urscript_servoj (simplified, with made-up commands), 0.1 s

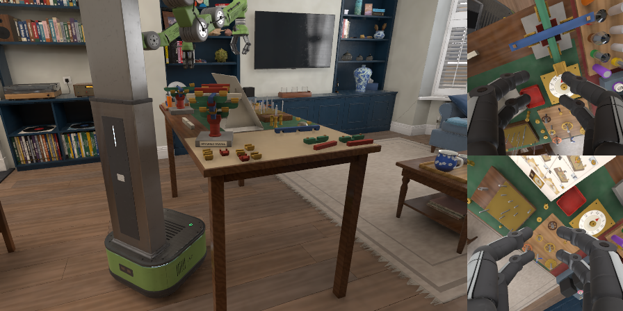R joints 0 34 67 15 113 155 17, 630 -195 1200, 0 -1 -100, -11 99 -1, 30, tips 18 -23 146, 18 23 146, -18 23 146, -18 -23 146. L joints -8 1 78 39 107 162 -37, 545 137 1119, 0 0 -100, 88 47 0, 41, tips 18 29 147, 18 -29 147, -18 -28 147, -18 29 147. Torso joints 841. Base. Camera -930 -1038 1158, 82 47 -33, 50 -87 -1
right: servoj([-0.0013, 0.5877, 1.1744, 0.2584, 1.9763, 2.7112, 0.3049])
right: rq_move(193)
right: set_thumb([0.018, -0.023, 0.146])
right: set_index([0.018, 0.023, 0.146])
right: set_middle([-0.018, 0.023, 0.146])
right: set_ring([-0.018, -0.023, 0.146])
left: servoj([-0.1372, 0.0191, 1.3556, 0.6857, 1.8709, 2.8346, -0.6443])
left: rq_move(172)
left: set_thumb([0.018, 0.029, 0.147])
left: set_index([0.018, -0.029, 0.147])
left: set_middle([-0.018, -0.028, 0.147])
left: set_ring([-0.018, 0.029, 0.147])
set_torso([0.841])
set_base([0.000, 0.000, 0.0000])

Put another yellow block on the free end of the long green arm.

right: servoj([0.0044, 0.5605, 1.2161, 0.2520, 1.9701, 2.7215, 0.2914])
right: rq_move(194)
left: servoj([-0.1452, -0.0061, 1.3848, 0.6880, 1.8595, 2.8430, -0.6458])
left: rq_move(173)
left: set_ring([-0.018, 0.029, 0.146])
set_base([-0.020, -0.014, -0.0200])
